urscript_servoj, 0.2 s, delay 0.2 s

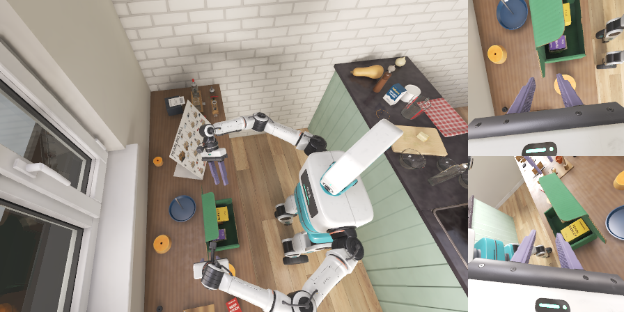R joints 94 35 -73 61 -50 94 -16, 533 -113 304, -18 72 -68, 72 -37 -59, 48. L joints 108 35 -97 61 -68 87 -60, 605 225 243, 11 -27 -96, -99 -7 -9, 52. Torso joints 386. Base. Camera 513 319 1306, -5 -50 -87, -100 9 0
servoj([1.6397, 0.6105, -1.2677, 1.0685, -0.8786, 1.6479, -0.2795]) # right
rq_move(160) # right
servoj([1.8772, 0.6171, -1.6978, 1.0650, -1.1814, 1.5196, -1.0504]) # left
rq_move(152) # left
set_torso([0.386])
set_base([0.000, 0.000, 0.0000])

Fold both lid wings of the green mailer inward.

servoj([1.7244, 0.4329, -1.3456, 0.8223, -1.1314, 1.7519, -0.7697]) # right
rq_move(156) # right
servoj([1.8769, 0.6166, -1.6975, 1.0638, -1.1806, 1.5201, -1.0511]) # left
set_base([0.000, 0.000, -0.0002])
